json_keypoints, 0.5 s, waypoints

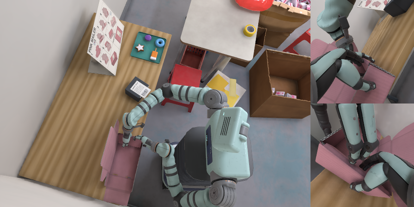R 524 -73 834, -3 -10 -99, 30 95 -10, 45, tips 13 11 105, 17 67 106, 3 70 105. L 449 -57 871, 47 -4 -88, -75 51 -42, 57, tips 12 -5 104, 17 -74 106, 3 -73 106. Base. Camera 473 256 2380, -7 -35 -93, -100 -2 8
{"right": {"points": [527.7, -61.6, 953.6, 514.4, -104.1, 837.6, 533.6, -42.8, 830.9], "thumb": [13.0, 11.1, 104.8], "index": [17.4, 67.0, 105.6], "middle": [3.3, 69.7, 105.2]}, "left": {"points": [393.0, -51.8, 977.4, 420.4, -37.3, 855.3, 477.8, -76.3, 887.6], "thumb": [12.5, -4.6, 104.1], "index": [17.0, -74.4, 105.6], "middle": [3.4, -73.1, 105.6]}, "base": [0.0, 0.0, 0.000]}

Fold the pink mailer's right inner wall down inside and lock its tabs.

{"right": {"points": [527.3, -67.0, 952.3, 517.4, -98.9, 835.2, 529.7, -59.4, 830.8], "thumb": [13.0, 17.1, 103.6], "index": [17.4, 57.8, 104.2], "middle": [3.4, 65.3, 105.0]}, "left": {"points": [395.5, -52.8, 973.6, 425.9, -40.0, 854.2, 472.6, -71.9, 878.6], "thumb": [12.4, -4.8, 104.1], "index": [19.4, -55.4, 103.6], "middle": [3.4, -72.7, 105.7]}}
